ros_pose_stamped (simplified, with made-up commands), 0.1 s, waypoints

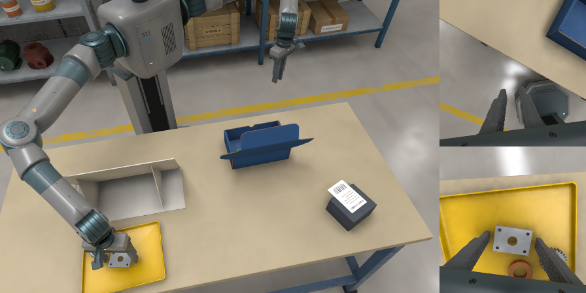R 583 -624 18, 0 0 -100, -73 -68 0, 95. L 486 343 150, 1 -10 -99, 3 -99 10, 25. Base. Camera 1110 -624 1068, -46 43 -78, 72 70 -4
right_pose: {position: {x: 0.5832, y: -0.6235, z: 0.0178}, orientation: {x: -0.917, y: 0.400, z: 0.001, w: 0.002}}
right_gripper: {position: 0.0954}
left_pose: {position: {x: 0.4858, y: 0.3433, z: 0.1504}, orientation: {x: 0.999, y: 0.015, z: 0.002, w: 0.052}}
left_gripper: {position: 0.0255}
base: {forward: 0.0000, left: 0.0000, turn_left: 0.000}

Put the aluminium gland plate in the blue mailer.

right_pose: {position: {x: 0.5835, y: -0.6233, z: 0.0182}, orientation: {x: -0.917, y: 0.398, z: 0.001, w: 0.004}}
right_gripper: {position: 0.0554}
left_pose: {position: {x: 0.4857, y: 0.3434, z: 0.1504}, orientation: {x: 0.999, y: 0.015, z: 0.003, w: 0.053}}
base: {forward: 0.0000, left: -0.0003, turn_left: 0.000}
